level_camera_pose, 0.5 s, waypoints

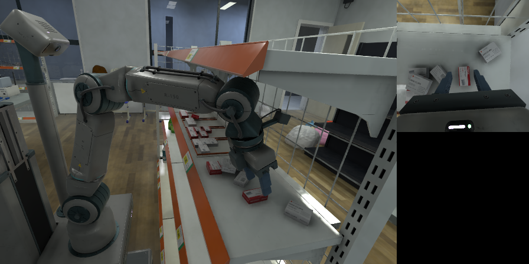R 161 279 380, 37 92 14, 35 -1 -94, 52. Base. Camera 1280, 2 38 93, 100 -5 0
R540570345537592514535499406052 B500500500

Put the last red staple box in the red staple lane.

R540570344537592513535499406052 B500500499
